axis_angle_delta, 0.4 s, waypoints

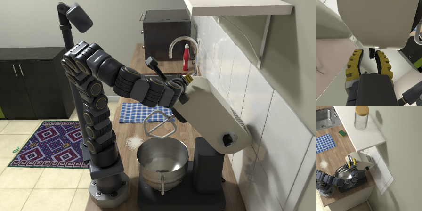R 259 -105 500, 54 79 -29, -73 27 -63, 30. Camera -9 -699 819, 26 81 -52, 95 -32 -2

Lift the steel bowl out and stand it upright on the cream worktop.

position: -2.4 -1.3 1.5; rotation: -0.98 -0.03 0.19 7.5; gripper: 3.2
